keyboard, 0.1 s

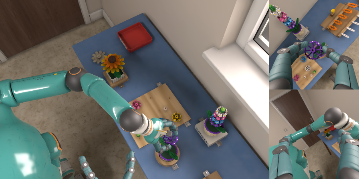R -121 796 196, -22 7 97, 89 43 17, 126, tips 0 -75 146, 12 74 147, -12 74 147. L 81 989 316, 58 81 0, -34 24 -91, 41, tips 0 30 145, 12 -23 145, -12 -33 147. Base. Camera 2014, -5 88 47, 100 5 0

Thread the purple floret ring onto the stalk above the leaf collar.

L> d1 f3 x15
